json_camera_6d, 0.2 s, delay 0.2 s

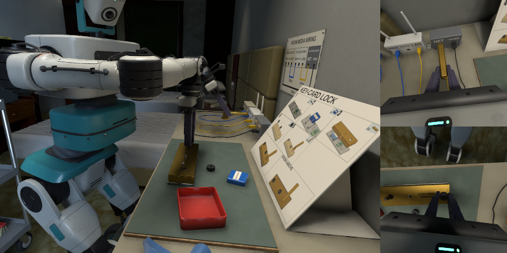R -3 52 790, -4 95 30, 28 -28 92, 26. L 176 -65 1033, 54 82 20, -9 29 -95, 21. Base. Camera 344, 4 -95 -30
{"right": {"position": [-0.003, 0.052, 0.790], "rotation": [-0.959, -0.117, 0.259, 0.282, -0.278, 0.918], "gripper": 0.026}, "left": {"position": [0.176, -0.065, 1.033], "rotation": [0.840, -0.491, -0.232, -0.092, 0.293, -0.952], "gripper": 0.021}, "base": [0.000, 0.000, 0.000]}

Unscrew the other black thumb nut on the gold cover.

{"right": {"position": [-0.003, 0.052, 0.790], "rotation": [-0.834, 0.130, -0.536, -0.550, -0.267, 0.791], "gripper": 0.016}, "left": {"position": [0.176, -0.066, 1.033], "rotation": [0.839, -0.492, -0.233, -0.092, 0.293, -0.952], "gripper": 0.012}, "base": [0.000, 0.000, 0.000]}
